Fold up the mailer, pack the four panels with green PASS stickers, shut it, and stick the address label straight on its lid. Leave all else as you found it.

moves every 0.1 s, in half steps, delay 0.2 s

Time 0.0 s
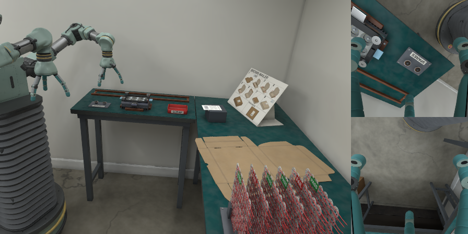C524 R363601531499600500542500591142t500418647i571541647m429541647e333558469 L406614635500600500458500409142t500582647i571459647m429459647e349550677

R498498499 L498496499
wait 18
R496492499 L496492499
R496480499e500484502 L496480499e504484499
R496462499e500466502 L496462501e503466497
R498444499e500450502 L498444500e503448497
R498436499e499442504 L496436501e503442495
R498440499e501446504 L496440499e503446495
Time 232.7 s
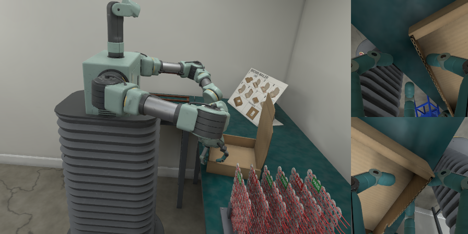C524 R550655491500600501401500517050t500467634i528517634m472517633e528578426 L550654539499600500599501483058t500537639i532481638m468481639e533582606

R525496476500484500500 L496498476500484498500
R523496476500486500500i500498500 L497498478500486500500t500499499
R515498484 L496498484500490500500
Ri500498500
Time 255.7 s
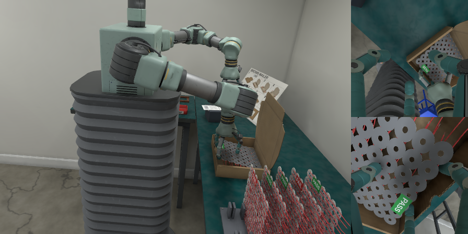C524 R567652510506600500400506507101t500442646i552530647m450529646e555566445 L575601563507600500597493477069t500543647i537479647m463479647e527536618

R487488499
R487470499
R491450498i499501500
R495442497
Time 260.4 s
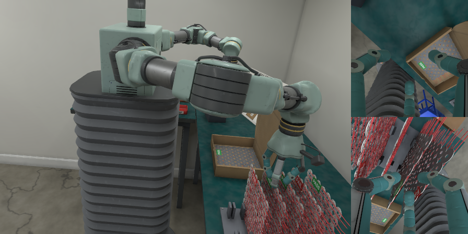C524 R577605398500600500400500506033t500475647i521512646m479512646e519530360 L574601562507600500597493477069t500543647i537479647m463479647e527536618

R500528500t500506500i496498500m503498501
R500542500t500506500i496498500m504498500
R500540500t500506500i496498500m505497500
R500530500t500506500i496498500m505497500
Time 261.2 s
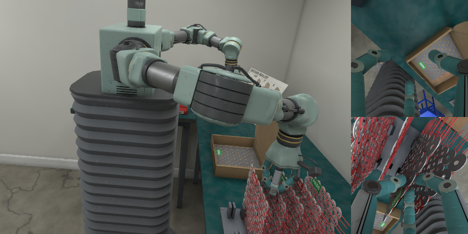C524 R578613398500600500400500505014t500487647i514508647m486508647e521535361 L575601562507600500597493477069t500543647i537479647m463479647e527536618

R500498500t500501499i499500499m506497499
Ri500500499m506496499
Rt500509495i491494495m509494494
Rt500523487i476485483m522486482
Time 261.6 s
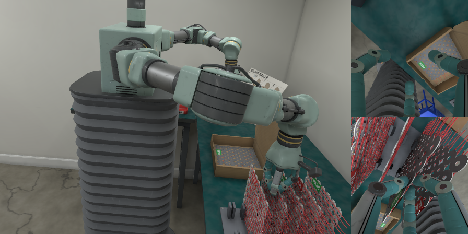C524 R578613398500600500400500505008t500489648i511507647m491507648e521535361 L574601562507600500597493477069t500543647i537479647m463479647e527536618

Rt500533477i466479469m532479468
Rt500534474i467478466m532477465
R496494501i468478467
R496480501t500533475i467478466
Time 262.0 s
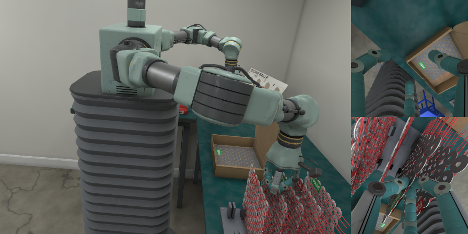C524 R579614398500600500400500505000t500492646i506506644m496506645e521535361 L575601562507600500597493477069t500543647i537479647m463479647e527536618

R498464500m533478464
R498438500
R498418500t500532476
R498394500
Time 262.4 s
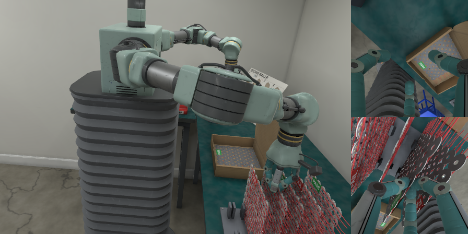C524 R578610398500600500400500505000t500493646i505506644m496506645e520532361 L575601562507600500597493477069t500543647i537479647m463479647e527536618

R496376501e493438506
R498364500e495426512
R496360501e493424514
R498362500e496430517
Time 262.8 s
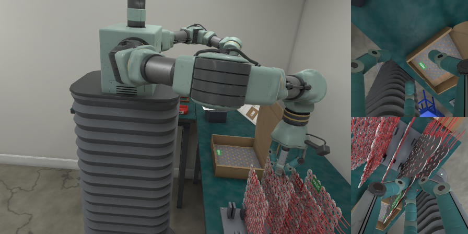C524 R578592398501600500400501505000t500493646i505506644m496506645e518522361 L575601562507600500597493477069t500543647i537479647m463479647e527536618

R501366506
R520382524
R540406548
R547442584
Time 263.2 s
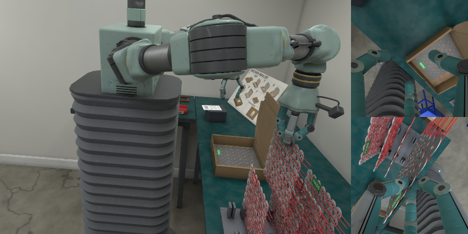C524 R579569399501600500400501505000t500493646i505506644m496506645e517510364 L574600562507600500597493477069t500543647i537479647m463479647e527536618

R539474612
R519496631500500498500
R503500635
R491500634501502496500
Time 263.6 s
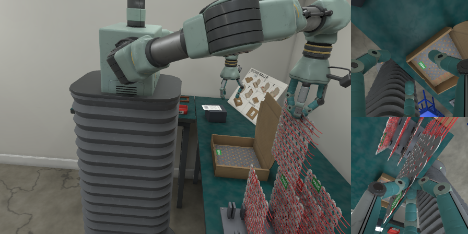C524 R586559413500600500400500505000t500493646i505506644m496506645e528505376 L575601562507600500597493477069t500543647i537479647m463479647e527536618

R484500633501502496500
R480502634501502496500
R482502634501502496500
R484502633501502496500
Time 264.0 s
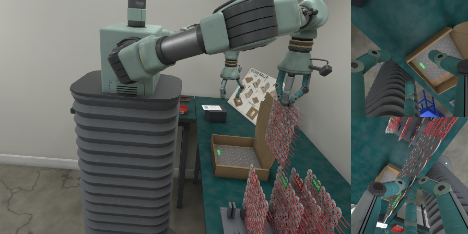C524 R586560437502600499400502506000t500493646i505506644m496506645e537504387 L574601562507600500597493477069t500543647i537479647m463479647e527536618

R486504633501502494500
R493506633501500494500
R496508632501500494500
R504518629500500492500
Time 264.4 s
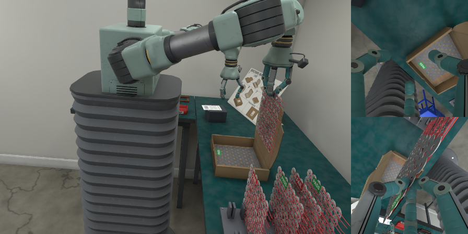C524 R584561461505600499400505507000t500493646i505506644m496506645e546503403 L575601562507600500597493477069t500543647i537479647m463479647e527536618

R505528626502500489500
R506544622502500489500
R505554616502500489500
R505570606501500487500
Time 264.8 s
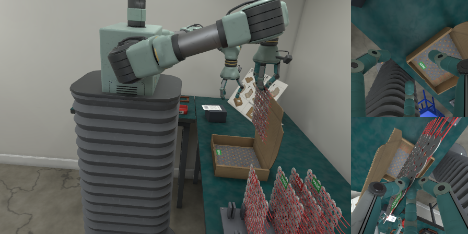C524 R585565484510600499401510507000t500493646i505506644m496506645e552506422 L575601563507600500597493477069t500543647i537479647m463479647e527536618

R502582596501500485500
R499602572500500484500
R499614549500500484500
R500620525501500485500
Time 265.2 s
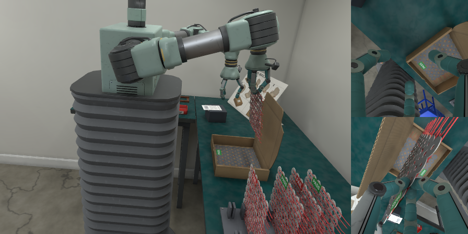C524 R587578503517599499402517507000t500493646i505506644m496506645e556515438 L575601563507600500597493477069t500543647i537479647m463479647e527536618

R503616512501500485500
R505600503499500488500
R506582499500500490500
R505566497500500490500
